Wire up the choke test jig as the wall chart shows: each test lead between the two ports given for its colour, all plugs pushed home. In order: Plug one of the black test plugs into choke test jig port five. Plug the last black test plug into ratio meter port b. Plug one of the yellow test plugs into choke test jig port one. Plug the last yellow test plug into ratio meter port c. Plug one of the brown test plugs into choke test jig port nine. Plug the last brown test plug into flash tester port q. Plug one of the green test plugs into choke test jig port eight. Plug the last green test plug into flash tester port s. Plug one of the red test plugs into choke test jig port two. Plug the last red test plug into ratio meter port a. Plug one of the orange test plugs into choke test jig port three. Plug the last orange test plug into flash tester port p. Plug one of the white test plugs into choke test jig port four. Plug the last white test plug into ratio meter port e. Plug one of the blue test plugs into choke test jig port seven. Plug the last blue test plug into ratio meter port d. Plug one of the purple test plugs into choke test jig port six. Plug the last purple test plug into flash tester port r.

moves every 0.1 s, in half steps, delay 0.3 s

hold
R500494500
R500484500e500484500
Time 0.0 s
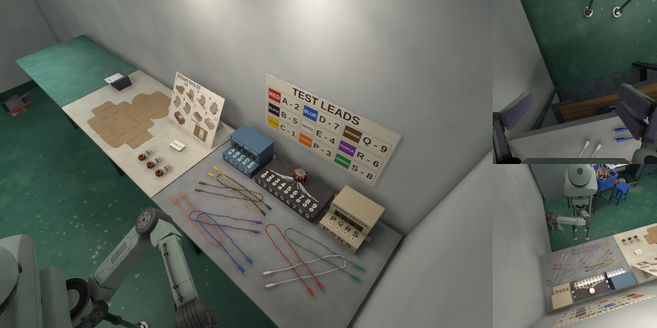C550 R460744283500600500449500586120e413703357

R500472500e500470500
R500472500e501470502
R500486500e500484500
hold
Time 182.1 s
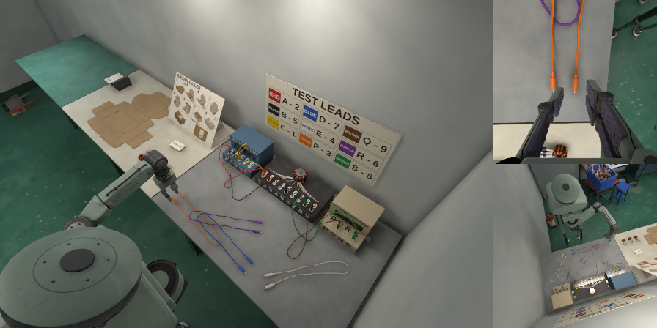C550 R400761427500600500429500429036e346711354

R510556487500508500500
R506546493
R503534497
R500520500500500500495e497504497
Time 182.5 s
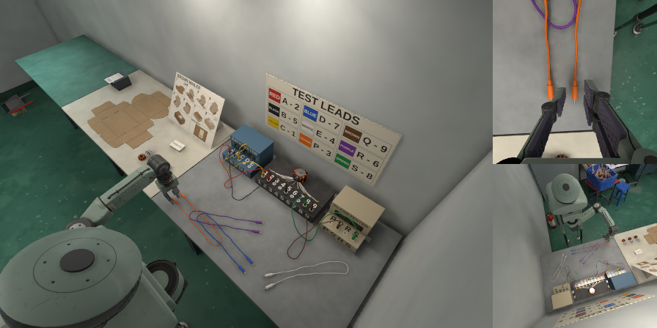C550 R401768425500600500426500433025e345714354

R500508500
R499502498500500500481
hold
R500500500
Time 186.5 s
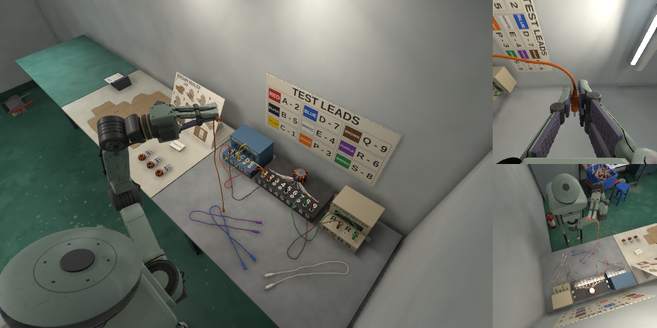C550 R473610388596502529504400496010e383694381

hold
hold
hold
hold
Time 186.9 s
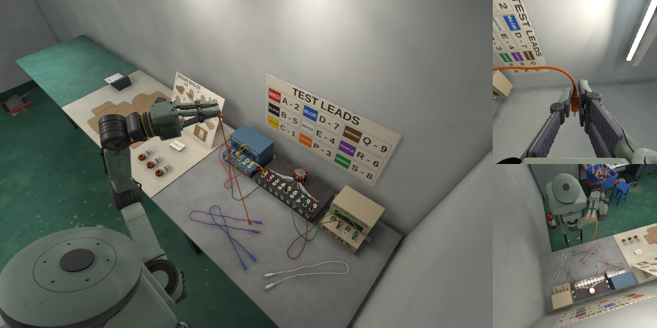C550 R474608388596500529502400492010e384692382

hold
hold
hold
hold
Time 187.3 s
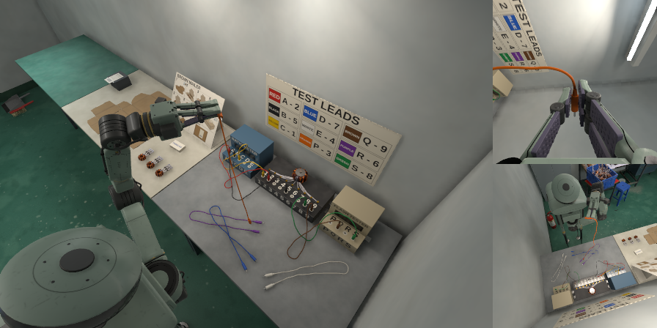C550 R474608388596500529502400492010e384692382

hold
hold
hold
hold
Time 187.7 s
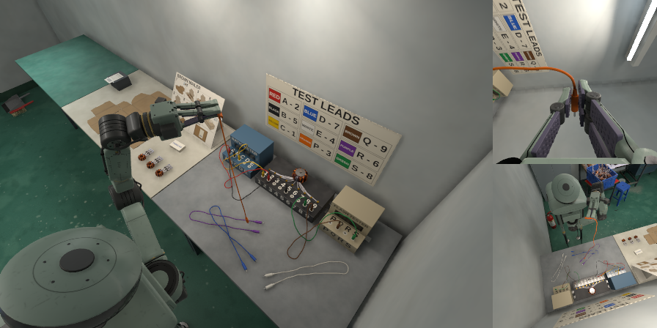C550 R474608388596500529502400492010e384692382

hold
hold
hold
hold
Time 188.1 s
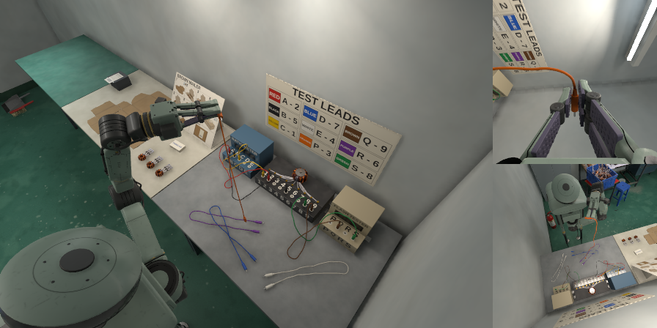C550 R474608388596500529502400492010e384692382

hold
hold
hold
hold
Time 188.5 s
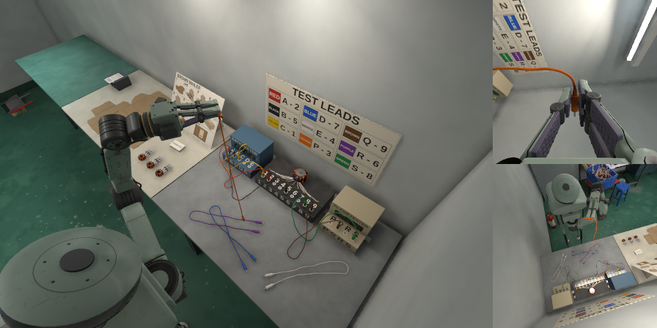C550 R474608388596500529502400492010e384692382

hold
hold
hold
hold
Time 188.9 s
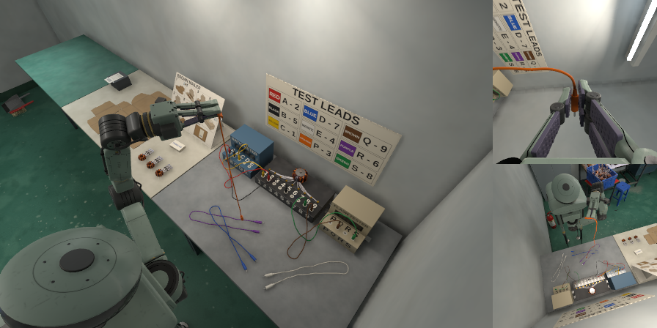C550 R474608388596500529502400492010e384692382

hold
hold
hold
hold
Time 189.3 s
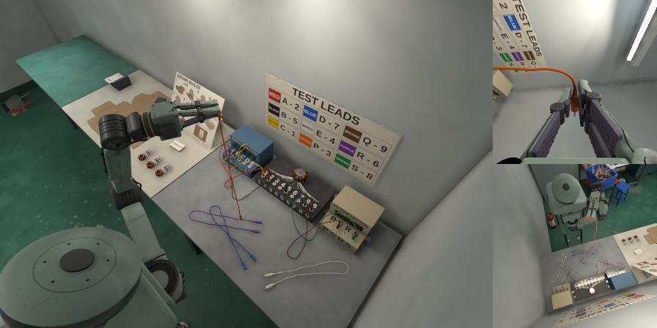C550 R474608388596500529502400492010e384692382

hold
hold
hold
hold
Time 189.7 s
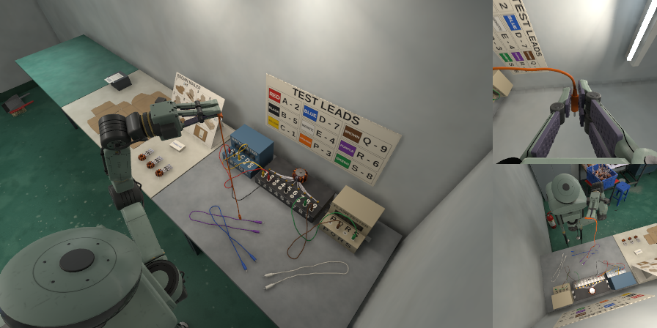C550 R474608388596500529502400492010e384692382

hold
hold
hold
hold
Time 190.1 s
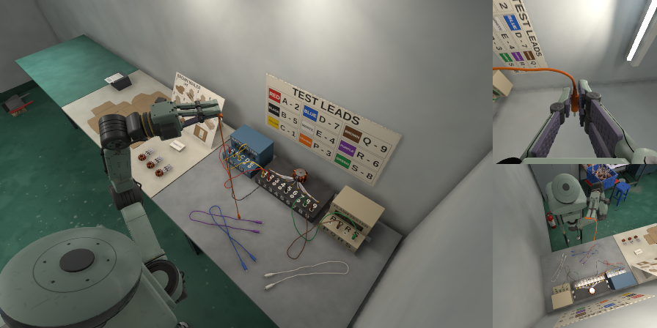C550 R474608388596500529502400492010e384692382

hold
hold
hold
hold
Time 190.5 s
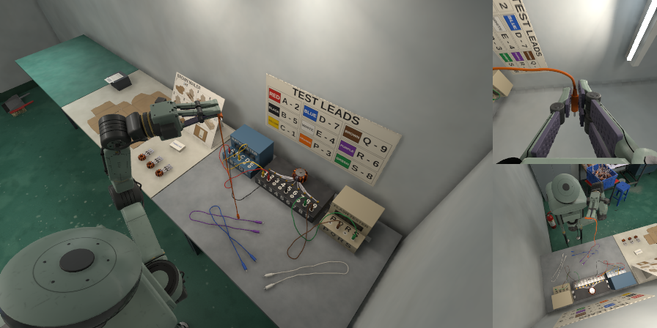C550 R474608388596500529502400492010e384692382

hold
hold
hold
hold
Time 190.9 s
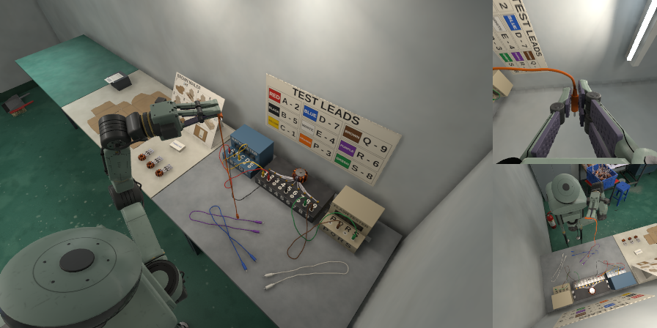C550 R474608388596500529502400492010e384692382

hold
hold
hold
hold
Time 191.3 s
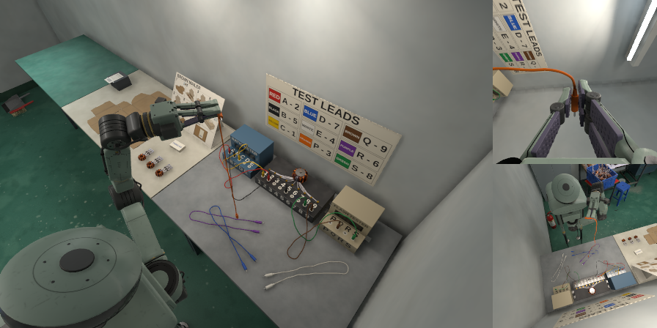C550 R474608388596500529502400492010e384692382

hold
hold
hold
hold
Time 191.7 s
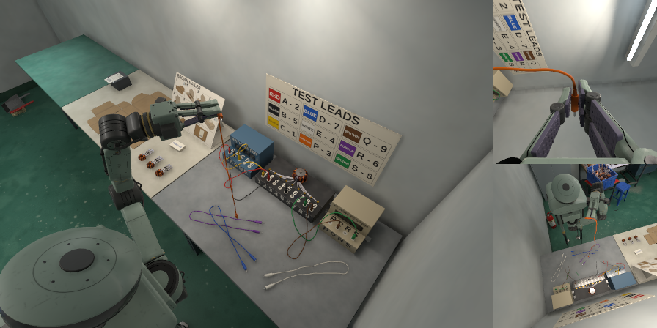C550 R474608388596500529502400492010e384692382

hold
hold
hold
R518504480
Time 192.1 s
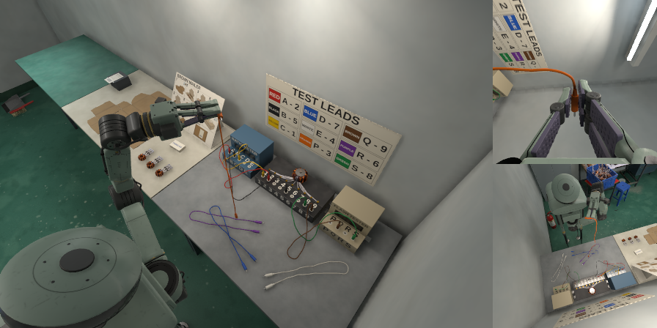C550 R474608388596500529502400492010e384692382

R541508456
R565514429
R579520411e537476501
R586522402e544468498
R587522404e558466501
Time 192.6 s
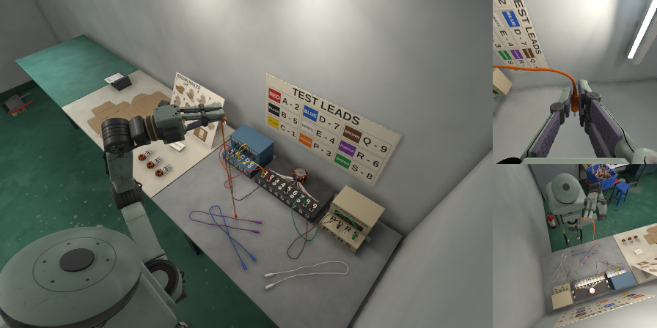C550 R478609384596500529502400492010e385691381

R582522408e557464497
R578524415e560466494
R577538433500500500500e569480505
R582560453500498500500e572496514
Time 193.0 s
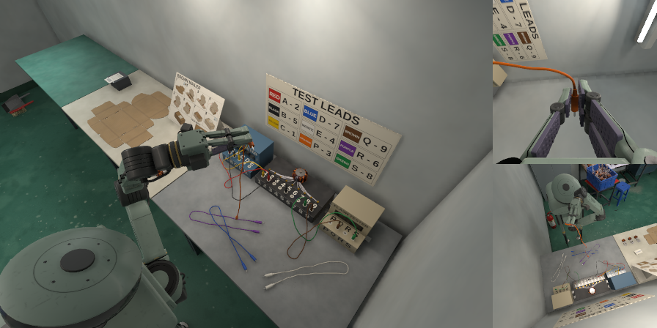C550 R496613364596500529502400492010e394685381

R569580496500494500500e568528536
R543594543503490501500e566568558
R517594581508486503500e527584558
R507592598516482509500
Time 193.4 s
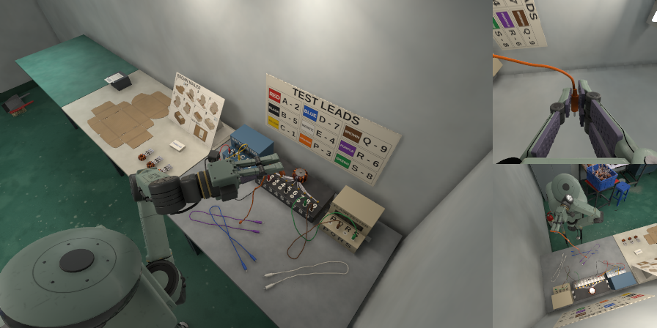C550 R511620350596500530503400492010e408680382

R499588601525480514500
R495586601531480518500
R495590603536478520500
R498590600537478522500e443540503
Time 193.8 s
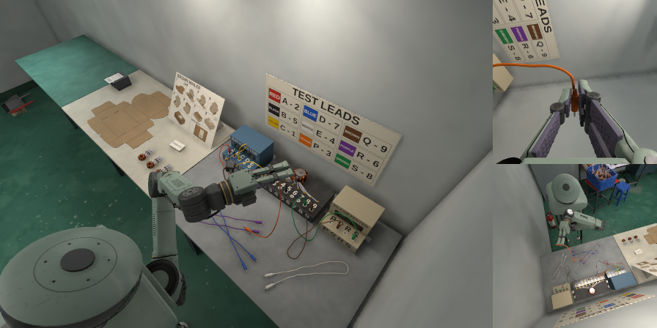C550 R519642363592500539506401486010e414696393

R500594599538478526500e445532498
R501594594540478530500e453522495
R502598592540476531500
R503602589539476534500
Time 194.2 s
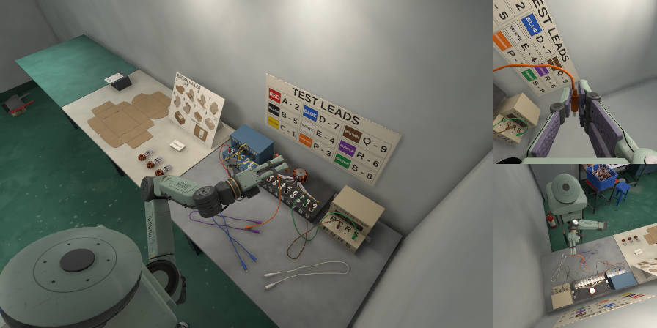C550 R519661385585500553523410464010e402707396

R503604585538476537500
R504602580536478537500
R506606580534478538500e501490497
R506610580530478538500
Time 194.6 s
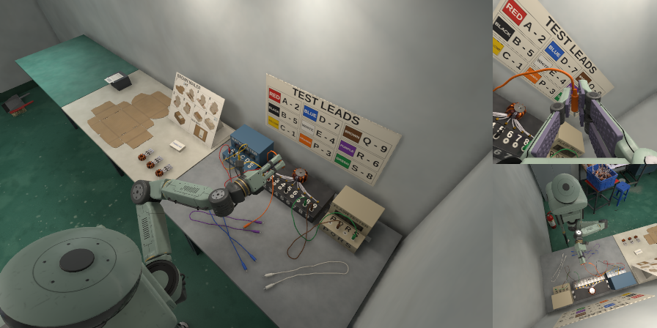C550 R519682405574501567550432446010e394711395

R505608573527480535500
R504614569525482535500
R505618556520484533500
R503622546516486530500
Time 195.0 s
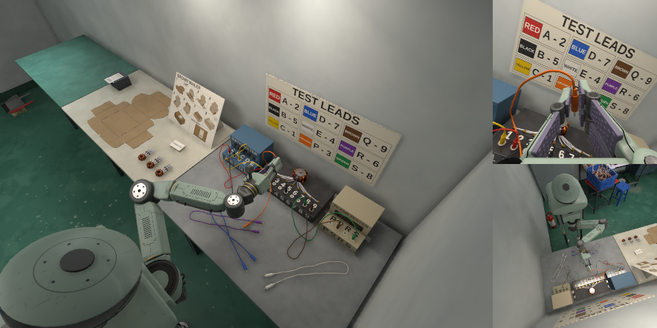C550 R520705422562501578573464442010e394711395

R502622532513488521500
R498618518507492512500e533546517
R498598507503496507500
R498566501
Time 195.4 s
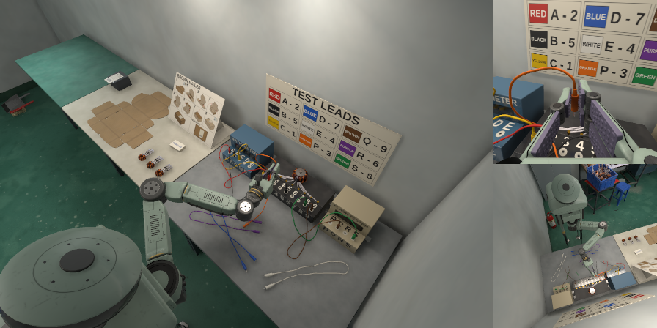C550 R521730435552501585585493448010e401715398

R501538497
R499516498
hold
hold
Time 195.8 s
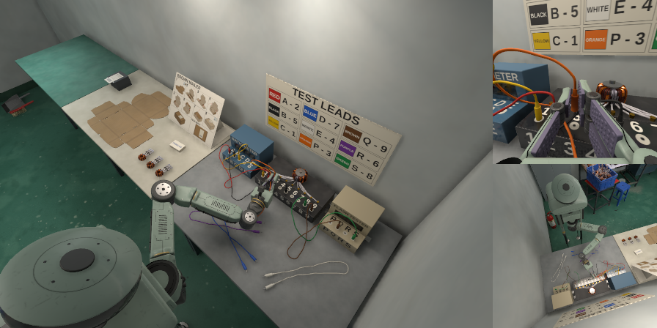C550 R521751438549501587587500451010e406724401

hold
R501500502
R502502506
R504504509
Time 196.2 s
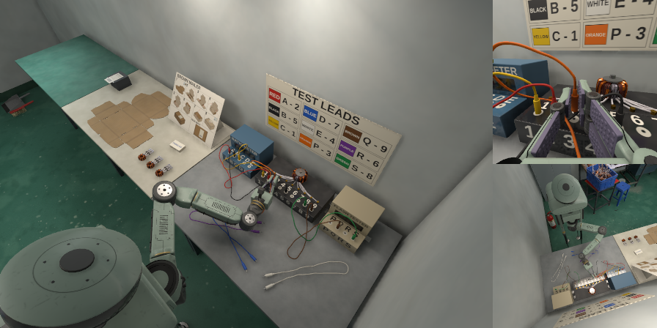C550 R521753437549501587587500451010e406725401

R501508508
R499508503
R499506496
R496502489
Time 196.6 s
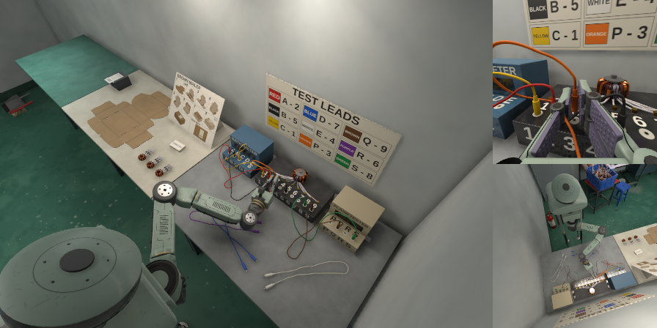C550 R521753438549501587587500451010e406726401

R492500480
R488498475
R497500493
R508500514
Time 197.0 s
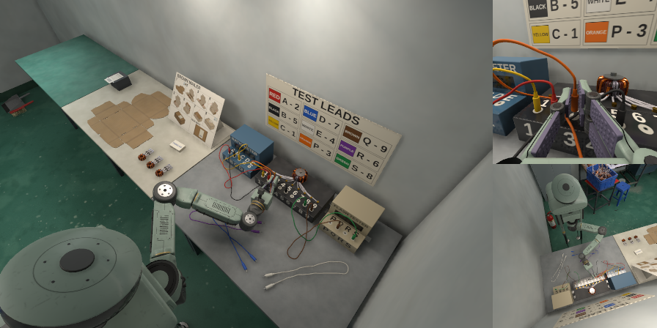C550 R520754437549501587587500451010e406726401

R509500518
R504500511
R502500506
hold
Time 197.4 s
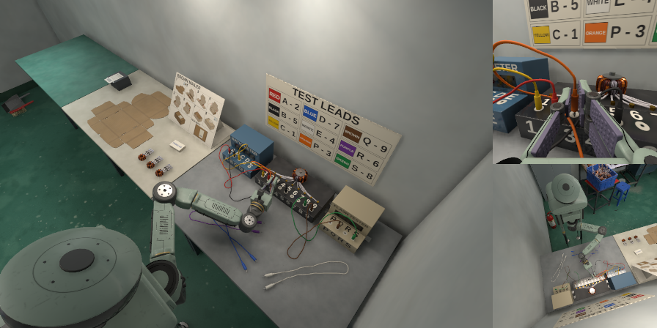C550 R520754437549501587587500451010e406726401

hold
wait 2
R498504501
R498506501
R500510500
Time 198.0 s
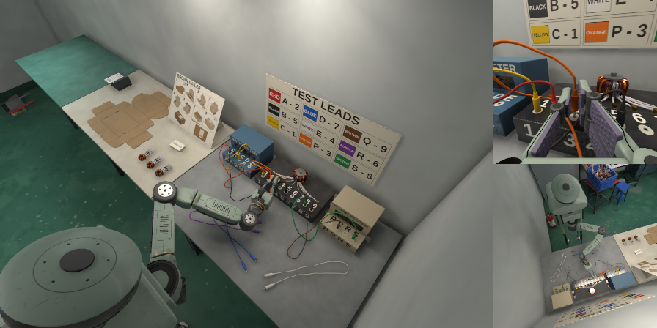C550 R521754438549501587587500451010e406727401

R500512500
R500514500
R500518500
R501520502
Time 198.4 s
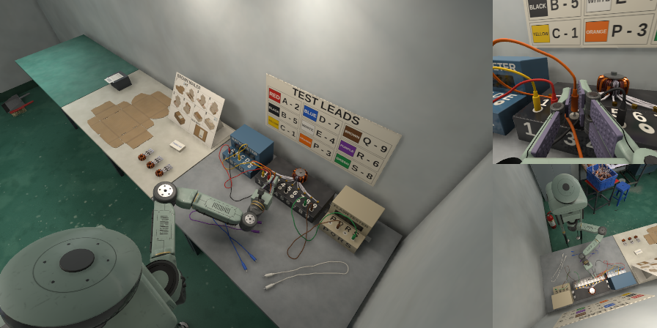C550 R521755438549501587587500451010e406727401

R501518502
R501522502
R501524502
R501524502
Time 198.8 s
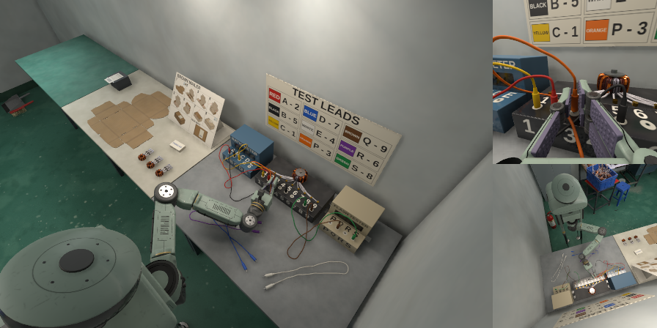C550 R521757438549500587587500451010e407729402

R501518502
hold
hold
R501508502497500503510
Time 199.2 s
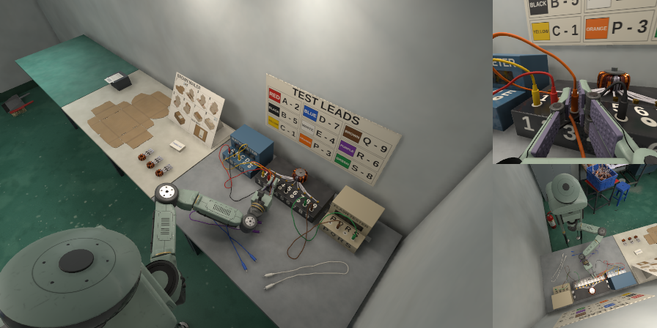C550 R521758438549499587587500451010e407730402

R501500502497500503512
hold
R500496500
hold
R499498496
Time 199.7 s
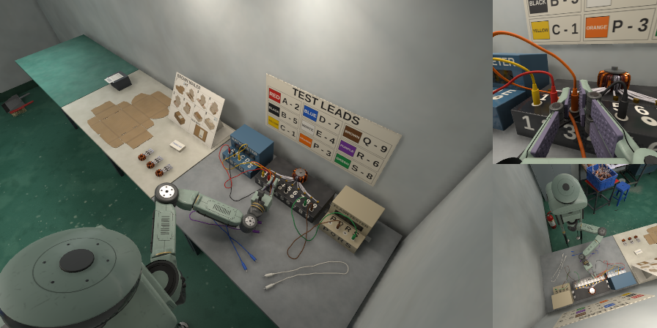C550 R521758438549501587587500451014e407729402

R486494475
R473488453498500501500
R464482437491498510500e482464492
R462478431482496520500
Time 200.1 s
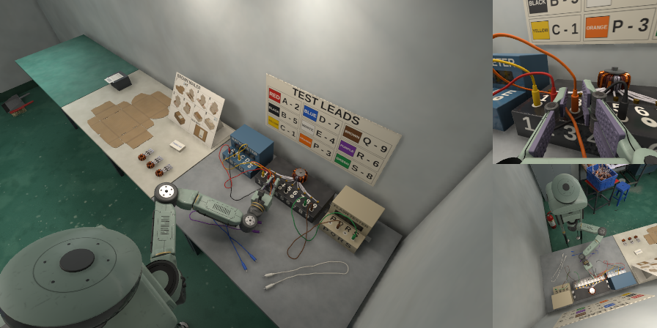C550 R521758438549501587587500451022e406729402

R464476437476496533500
R467478444473496545514
R469474448472496550500e503438481
R469466448472496550500e506456487
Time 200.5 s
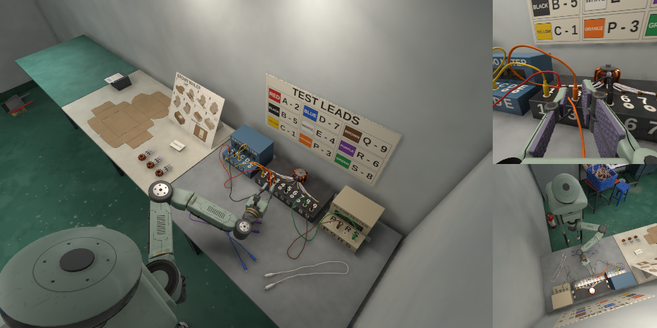C550 R513754425547510587588503452022e402722400

R468452452468498549500e507454484
R468444457464500544500
R451454446453506544500
R436478435442514544500
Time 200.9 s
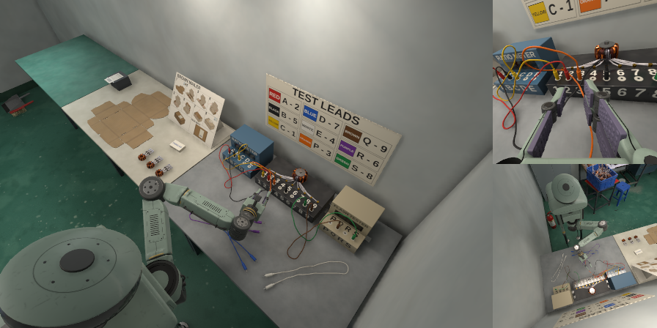C550 R506748414536542583584524452033e401709396

R436518435434526545500
R446556444427532544500e480536508
R466582464427534538500e501554519
R486584480434532530500e515568528
